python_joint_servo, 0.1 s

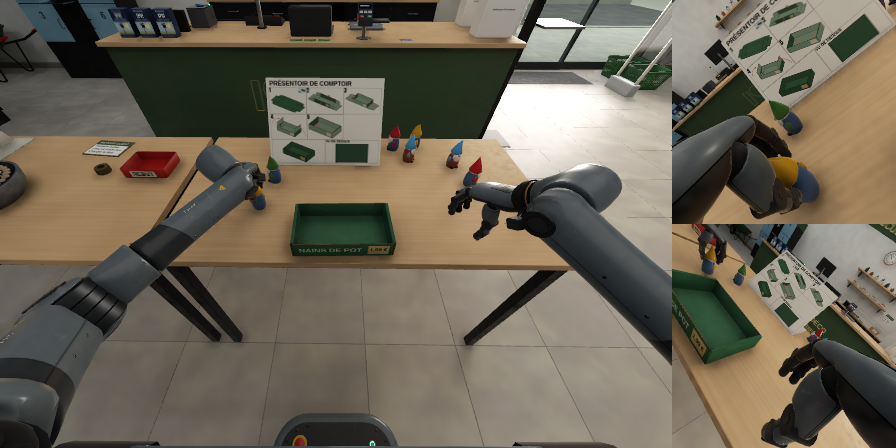R joints 0 63 -1 128 58 -63 13, 529 -304 910, 10 4 -99, 92 38 11, 62, tips 17 7 124, 27 85 125, 6 86 125, -16 86 121. L joints 39 41 -37 82 30 -58 39, 729 250 829, 10 0 -99, -99 -1 -10, 37, tips 16 -18 124, 26 -72 125, 6 -71 125, -14 -65 121. Torso joints 592. Base. Head 0 48. Camera 129 0 1345, 67 0 -74, 0 -100 0
right.servo_j([-0.005, 1.100, -0.011, 2.228, 1.012, -1.104, 0.232])
right.gripper.move(0.062)
right.move_thumb(0.017, 0.007, 0.124)
right.move_index(0.027, 0.085, 0.125)
right.move_middle(0.006, 0.086, 0.125)
right.move_ring(-0.016, 0.086, 0.121)
left.servo_j([0.689, 0.721, -0.652, 1.422, 0.518, -1.011, 0.688])
left.gripper.move(0.037)
left.move_thumb(0.016, -0.018, 0.124)
left.move_index(0.026, -0.072, 0.125)
left.move_middle(0.006, -0.071, 0.125)
left.move_ring(-0.014, -0.065, 0.121)
torso.move(0.592)
base.move(0.000, 0.000, 0.000)
head.move(0.002, 0.839)

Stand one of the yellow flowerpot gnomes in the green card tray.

right.servo_j([-0.006, 1.100, -0.010, 2.228, 1.012, -1.103, 0.231])
right.move_index(0.027, 0.086, 0.125)
left.servo_j([0.730, 0.744, -0.619, 1.505, 0.549, -1.120, 0.692])
left.gripper.move(0.022)
left.move_thumb(0.018, -0.031, 0.122)
left.move_index(0.025, -0.063, 0.123)
left.move_middle(0.006, -0.066, 0.124)
left.move_ring(-0.014, -0.066, 0.121)
